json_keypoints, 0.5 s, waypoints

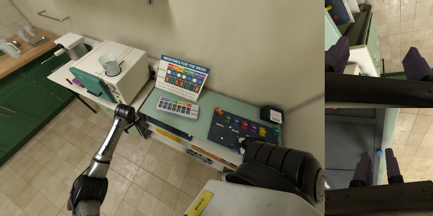R -38 -515 926, 0 -1 -100, -61 79 -1, 24. L 512 -76 1077, 0 0 -100, 0 100 0, 94. Base. Camera 209 -45 1714, 37 -34 -87, -67 -74 0
{"right": {"points": [-38.3, -513.9, 1046.4, -24.8, -532.2, 926.6, -51.8, -497.3, 926.3]}, "left": {"points": [512.2, -75.8, 1196.7, 512.2, -18.8, 1076.7, 512.2, -132.8, 1076.6]}, "base": [0.0, 0.0, 0.000]}

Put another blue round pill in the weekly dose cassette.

{"right": {"points": [-37.6, -512.9, 1024.1, -24.0, -531.1, 904.2, -51.0, -496.3, 903.9]}, "left": {"points": [512.1, -75.8, 1196.6, 512.1, -18.8, 1076.6, 512.1, -132.8, 1076.5]}}
